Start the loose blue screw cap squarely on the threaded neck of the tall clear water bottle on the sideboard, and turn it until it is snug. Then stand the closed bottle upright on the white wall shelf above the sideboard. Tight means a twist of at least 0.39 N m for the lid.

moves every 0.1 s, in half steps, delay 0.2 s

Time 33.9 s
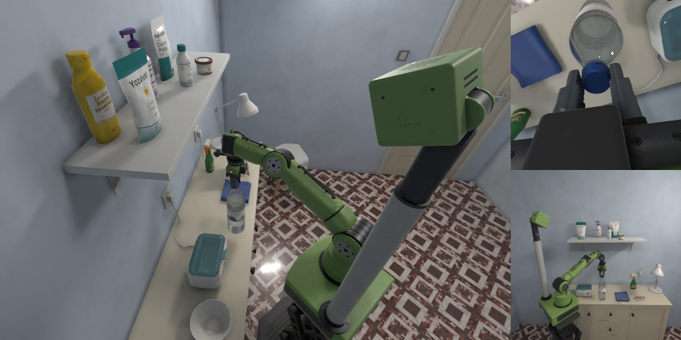C541 R486695450499600501469501405031e525629409

R502528502498512498500
R500528502498512498500
R500528502498510498500
R500528500498510498500
R502528502498510498500
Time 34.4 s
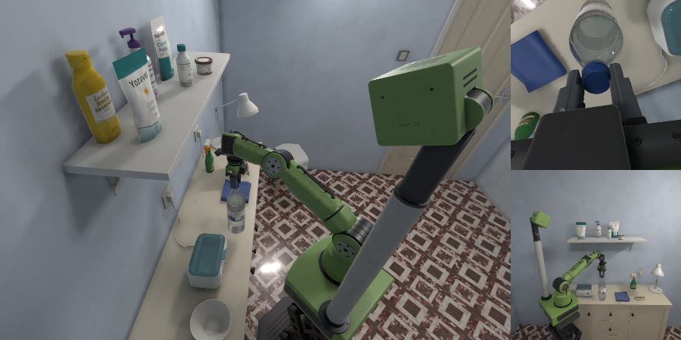C541 R486696450500600501462501407031e524630409

R502530502498512498500
R500530502498512498500
R500528502498510498500
hold
hold
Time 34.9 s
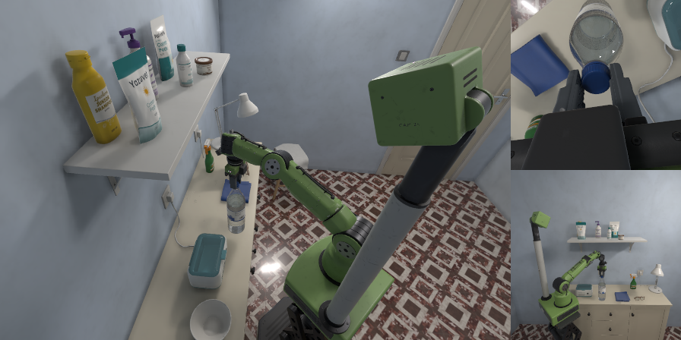C541 R486696450500600501456501410031e523631408

hold
R502530502498506500500
R502532502498508500500
R502532502498510498500
R502532502499510496500
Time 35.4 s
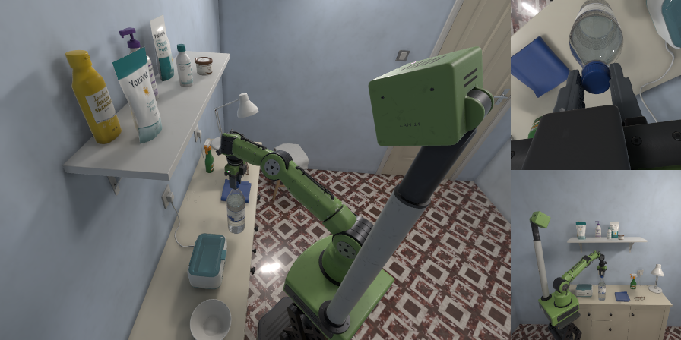C541 R486696450499600501453501412031e524631409

R502532502498510498500
R502532502496510497500
R502532502496512497500
R500532502498512498500
R502532502498510498500
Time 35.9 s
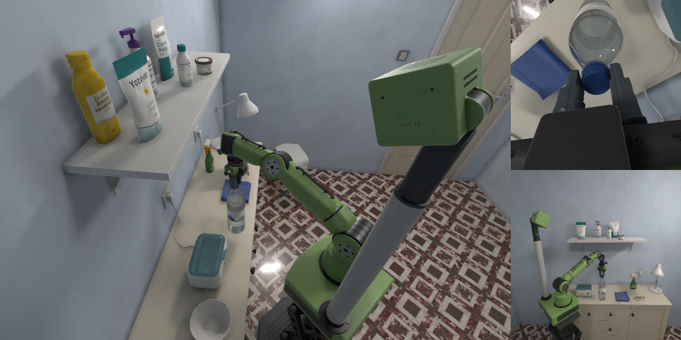C541 R486696450499600501448500415031e523632409

R502532502498510498500
R502532502498512498500
R502532502498512498500
R502532502496512497500
R502532502497512495500
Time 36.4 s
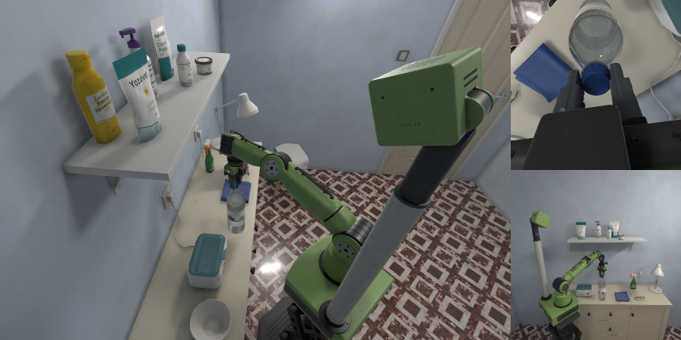C541 R486696450499600502441501419031e523632409

R502532502499512496500
R500532502498510498500
R500534502498510498500
R500534502498512498500
R502532502498512498500
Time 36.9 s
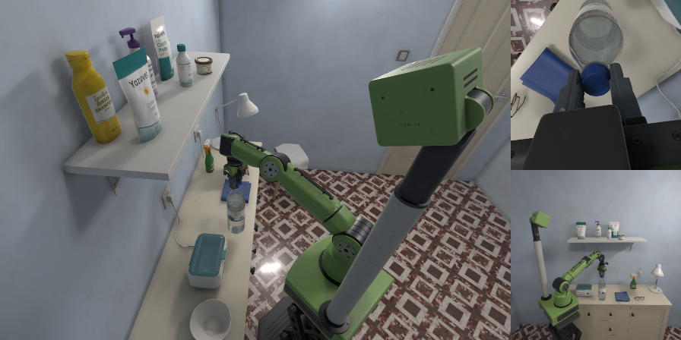C541 R486696450499600501436501423031e522633408

R502532502496510497500
R500532502496508497500
hold
hold
R500508502498500498500
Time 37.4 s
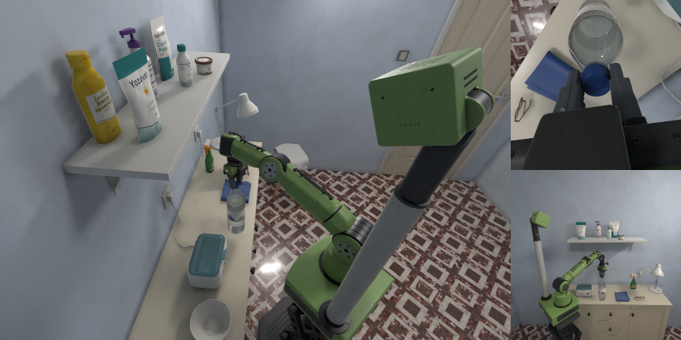C541 R486697450499600501431500428030e522634408

R502514502
R502510500e505498505
R504504499498500500526e505496505
Re502500502
hold
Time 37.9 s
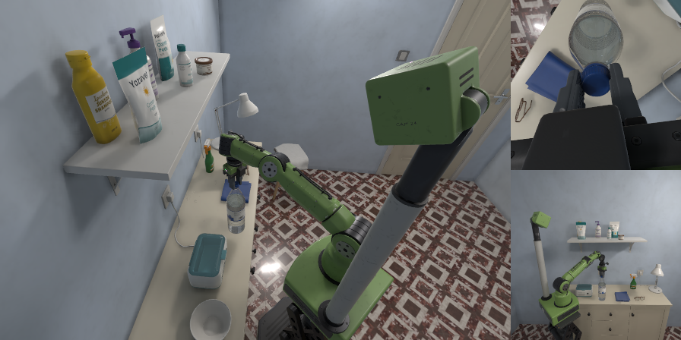C541 R486697450500600501431501427030e523632408

hold
hold
hold
R504496499
R502496500500496498500
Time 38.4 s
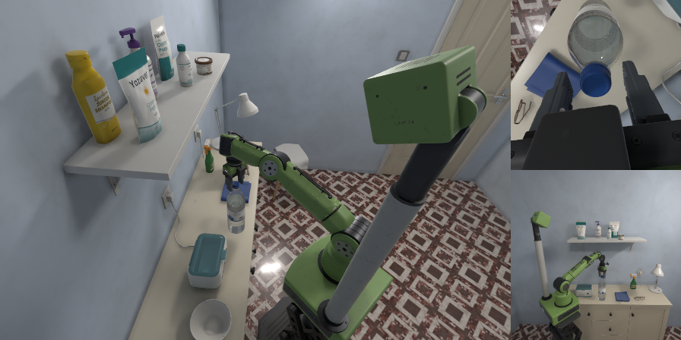C541 R486697450500600500431500428056e523632409

R502492500498488498508
R505486497498474500500
R507480497500462500517
R507476497502448502500
R507476495502436502524
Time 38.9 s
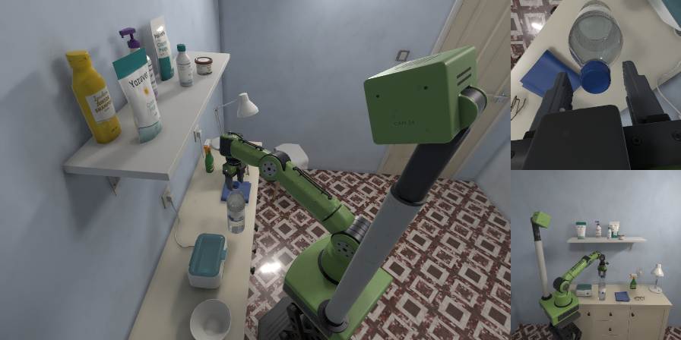C541 R486695450501600500442500418056e524629408

R511482494503430505500
R514488488507428505504
R518490487511428506500
R519494485513428508504
R519498485515428507500e567452511
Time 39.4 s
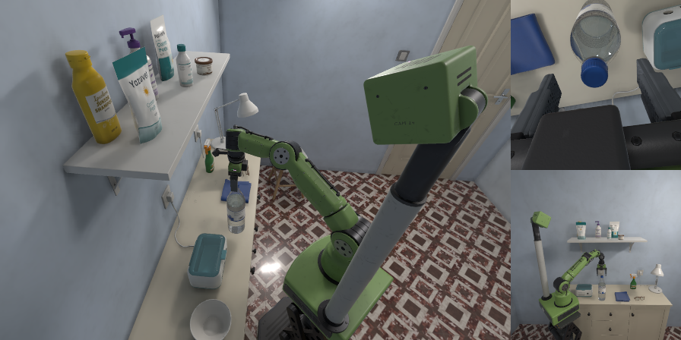C541 R488691448498600504501504400084e536617411

R519500485515430505503e557458501
R519504485517432505500
R517508485521430506500
R516508487526432504500
R516510487530434503500
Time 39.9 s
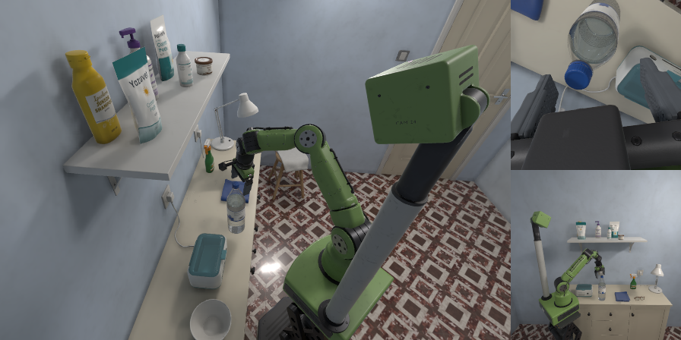C541 R492692444486598515563521425091e552605412

R516514487532434501500
R516516487534436502500
R516518488538438500500
R516520490541440499500
R514528490545444497500
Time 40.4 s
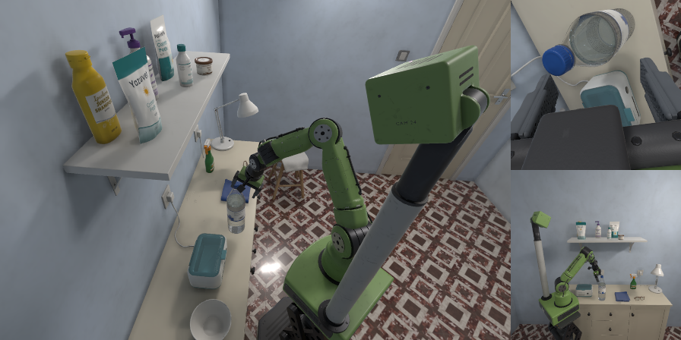C541 R496696441469590530592536486091e559600409

R512536490549446498500e490528525
R512550490553450499500
R512556492555456501500
R507542493540472503500
R503526496522486504500
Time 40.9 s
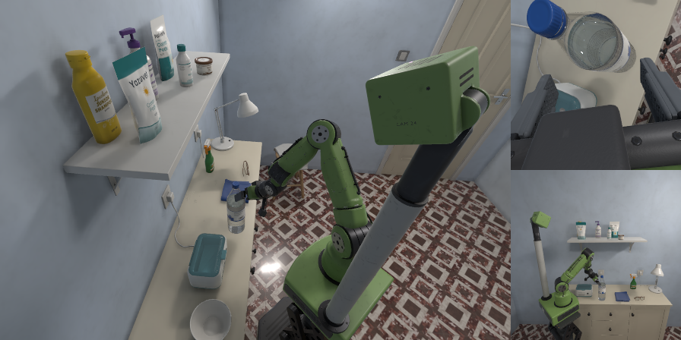C541 R499707438451573548584525548091e553610417

R504520499516494503500
R506520499514494502500
R504520499514494502500
R504518501514494502500
R505528493512494500500
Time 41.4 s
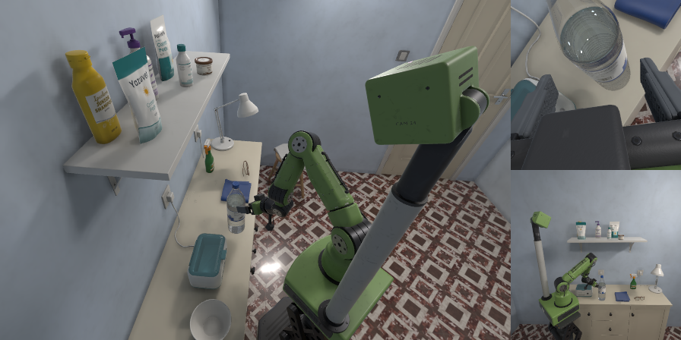C541 R500715437443561555577515563091e543621420

R507530493512494500500e375540412
R507528493510496500500e362544378
R511528496506498499500e381554363
R503510505510500502500e397564353
R498496512512498504500e427568368
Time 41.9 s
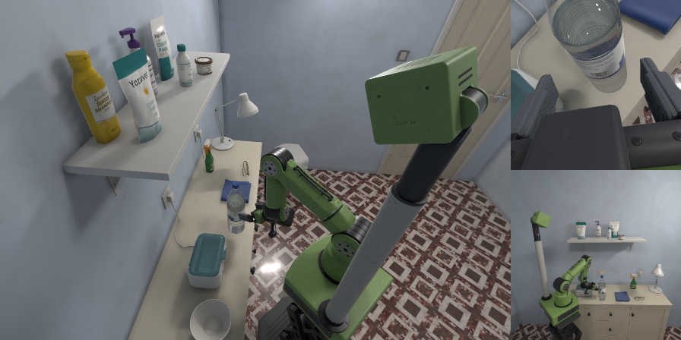C541 R501724435440556557573508568091e514634397

R499500508510498504500e454570409
R499506504510498504500e468574436
R498504502510498504500e484562465
R500508500508498503500
R504510501508498503500e500536514
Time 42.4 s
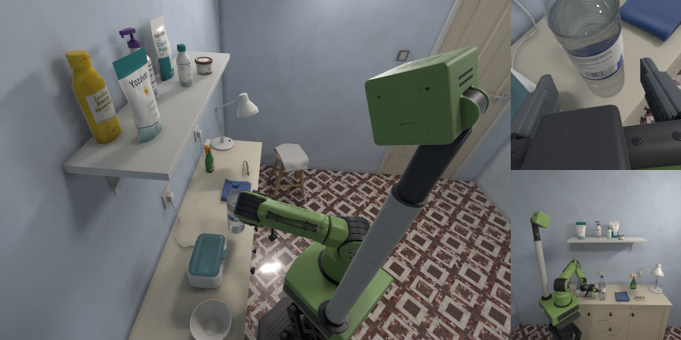C541 R500726436437548561571503571091e502652374

R504516499508498503500e503538521
R502516498508498503500e504534523
R502510500506498501500
hold
hold
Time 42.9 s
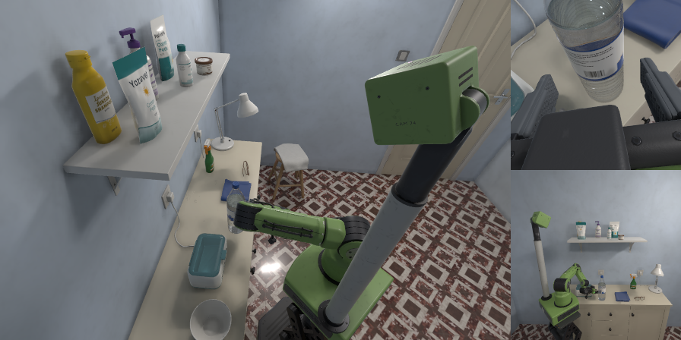C541 R500730436435542563570500572091e503661379

hold
R495504503503498507500
R488514512510498514500
R478528525517500521500
R466536535522500526500
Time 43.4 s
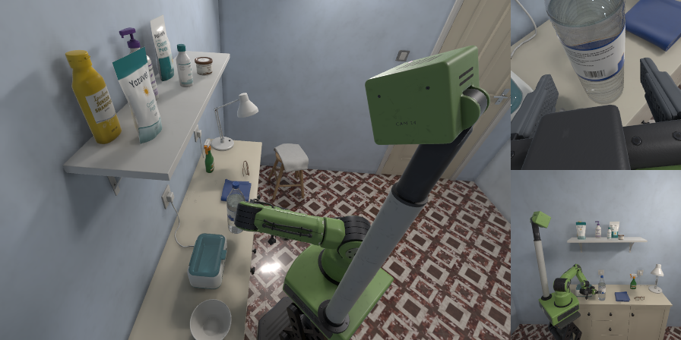C541 R499731437433539563568500573091e504664383

R461536540524500526500
R459530542522500526500
R459520540519500521500
R463512536514500514500
R471506528511500510500
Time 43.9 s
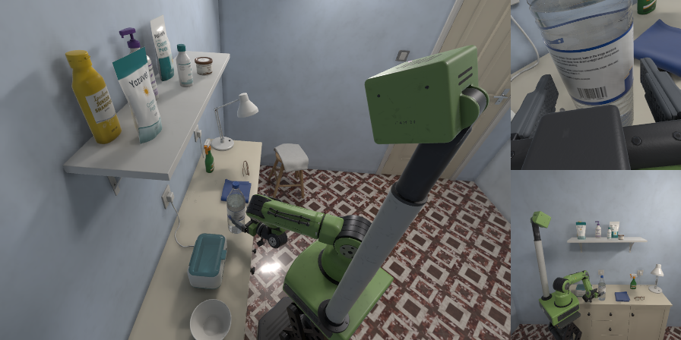C541 R489740447428510569569501572091e516679404

R481502519505498507500
R492500511502498502500
hold
hold
R502496498500500500460
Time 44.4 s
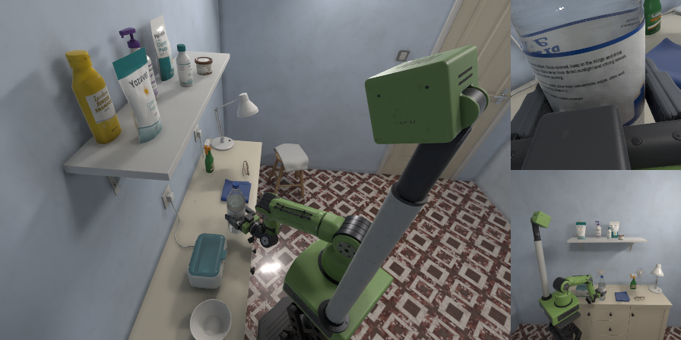C541 R483742453428500569569501572091e522682409

R502496498500500500460
R502496500500500500460
R502498500
hold
R502498498500500500490
R502498498500500500490
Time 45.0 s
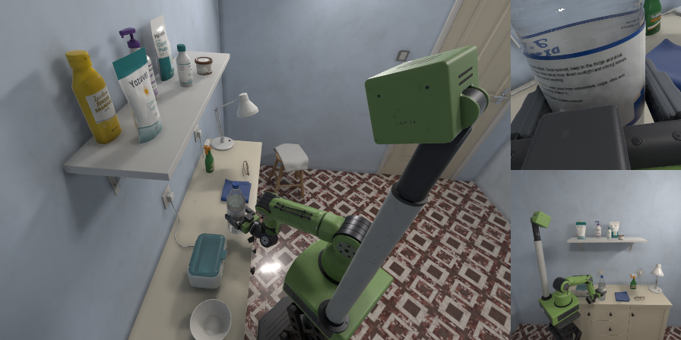C541 R483742453428500569569500572089e522682409

R502498498500500500490
hold
hold
hold
hold
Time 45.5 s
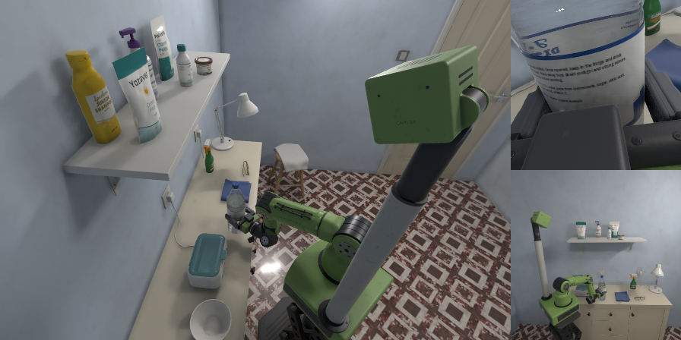C541 R483742453428500569569500572089e522682409

hold
Re499492504
Re501484508
Re502482511
Re504484511
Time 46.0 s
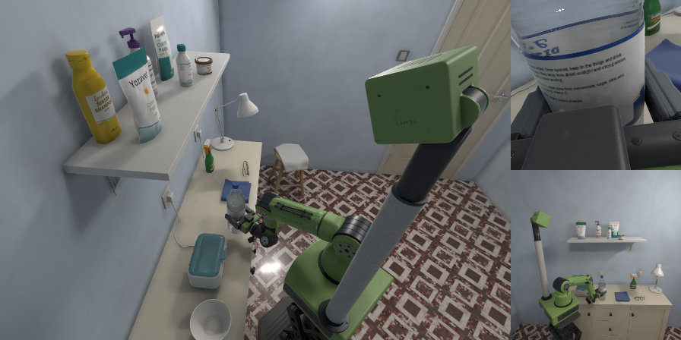C541 R483742453428500569569501572089e522680410

Re505488509
R500498498e506488511
Re506490511
Re507494509
Re510496512
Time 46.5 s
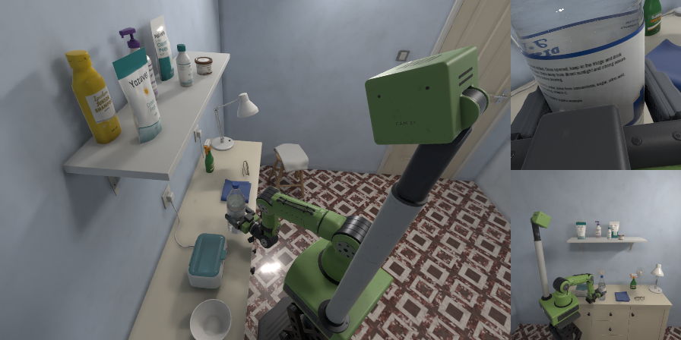C541 R483742453428500569569500572089e523677413

R500492498
R502484498
R500464498
R500440498
R502416498
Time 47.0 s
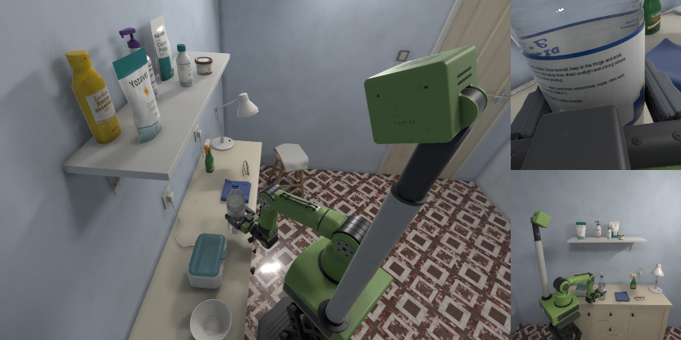C541 R483741453428502569569500572089e524674415

R502396498504498503500
R501378496
R499368494
R500364490503498505500
R500362486
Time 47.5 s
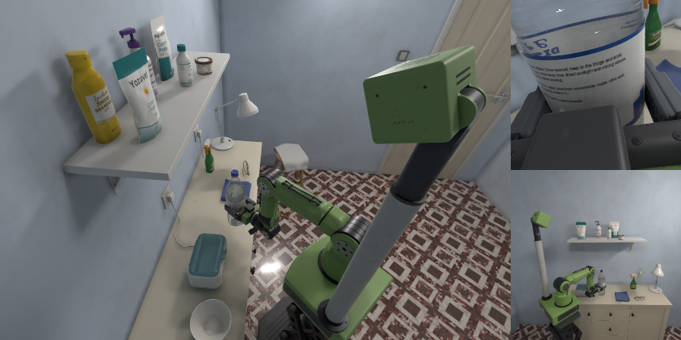C541 R483718452427502569569500573089e523648415

R499362482504496503500
R499362480504496503500
R498362475503496505500
R500362476501496504500
R500362474502494502500
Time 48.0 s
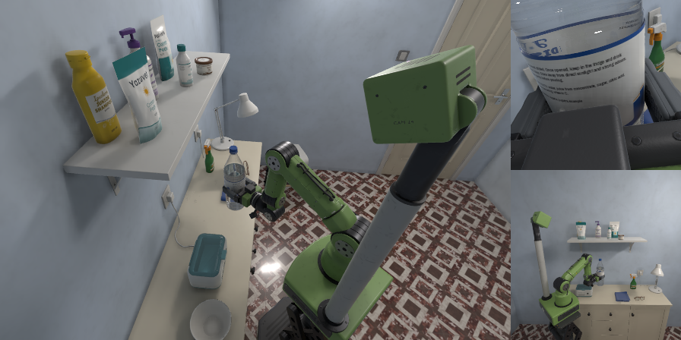C541 R482684447425502566566500575089e532614405

R501362472504494503500
R501366472503494505500e587420438
R500366474e600430446
R502366476502496502500
R501364472502494502500
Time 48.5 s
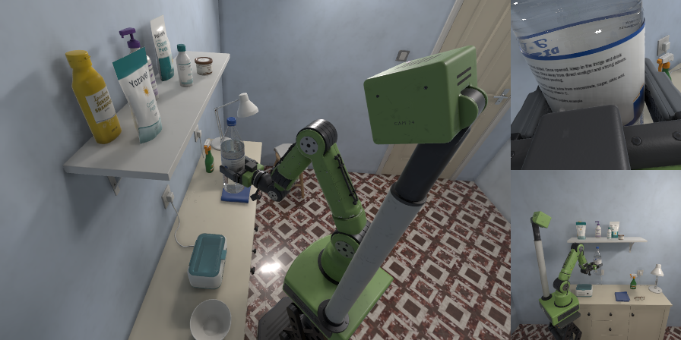C541 R481649439422501562562501578088e555588386

R499368467504492503500
R499366469504494503500
R499368471501494504500
R501368472501494504500
R503368472504494503500
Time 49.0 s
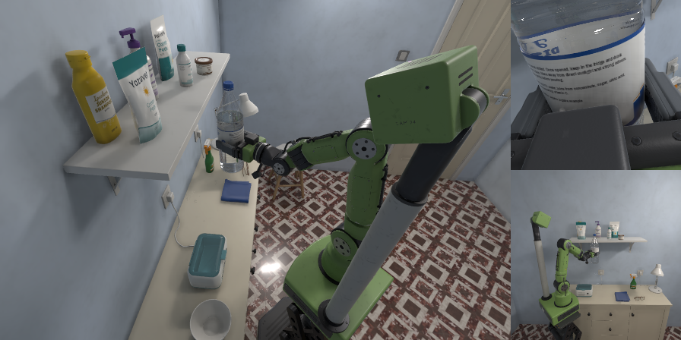C541 R480615432418502558558500582088e574579364

R503366470503494505500
R501366470501494504500
R499366469501494504500
R492370476503494505500
R480378487503494505500
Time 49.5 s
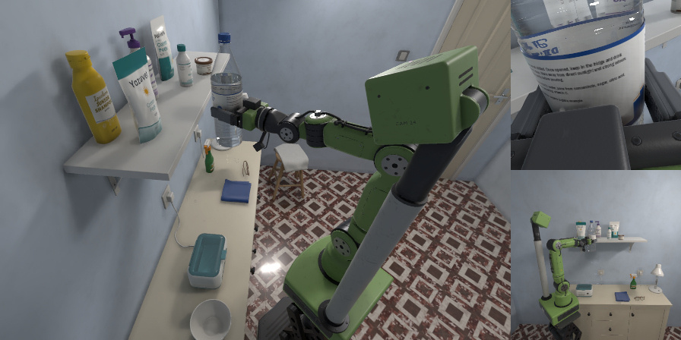C541 R479581424415502553553501585088e582578354

R461404506
R439436524503498505500
R427466536
R426486540501498504500
R431494539
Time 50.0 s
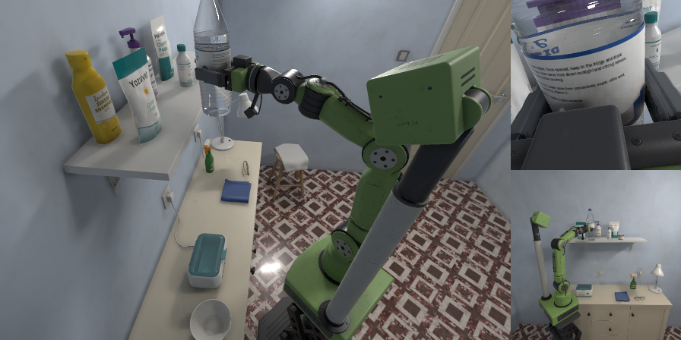C541 R467559425413501550550500587088e570579367

R435494538
R442496533
R451502528
R470504519
R490506509
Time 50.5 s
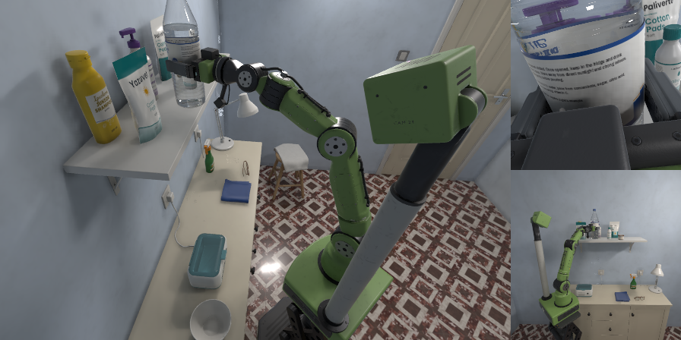C541 R446561436413502549549500587088e550588381

R506500499
hold
R509490497
hold
hold
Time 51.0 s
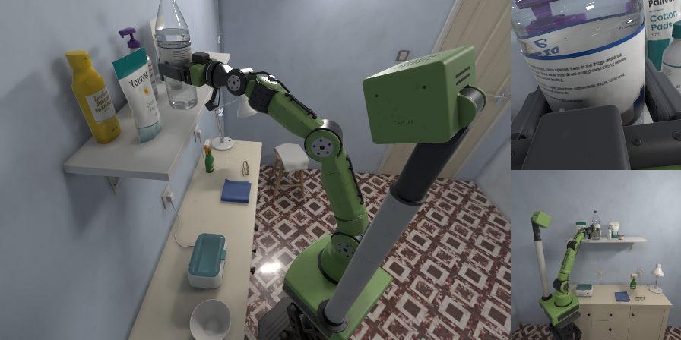C541 R443563438413500549549500587088e548589382

hold
hold
R512488498
hold
hold
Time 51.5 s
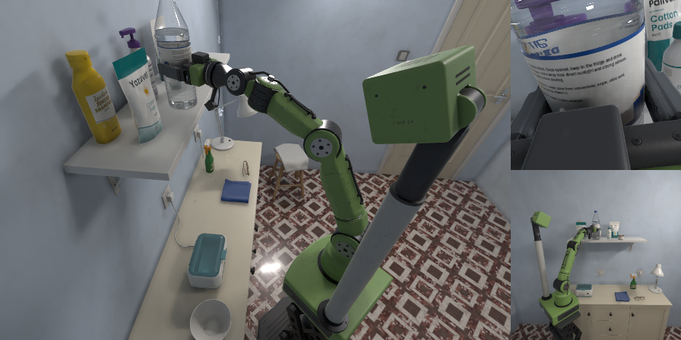C541 R443563438413500549549500587088e548589382

R506494499
hold
hold
R508496499
R508500499
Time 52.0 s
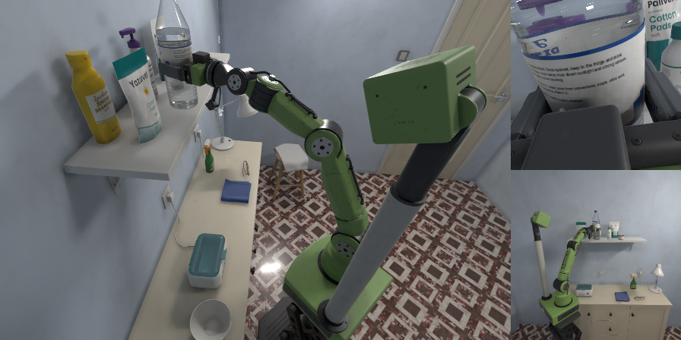C541 R443563438413500549549500587088e549589382

R507502497
R507504497
R506492499
R504494499
hold
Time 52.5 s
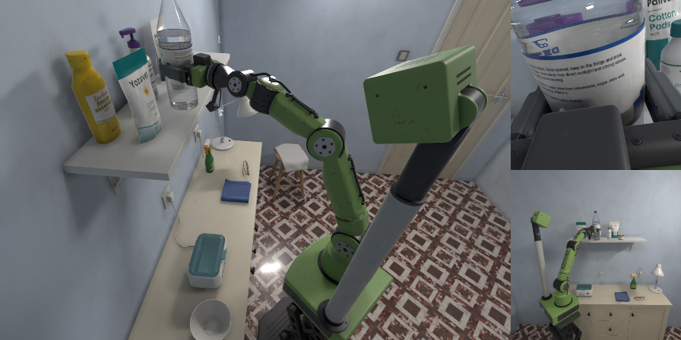C541 R444564438413499549549500587088e549588382

hold
hold
hold
hold
R506494499
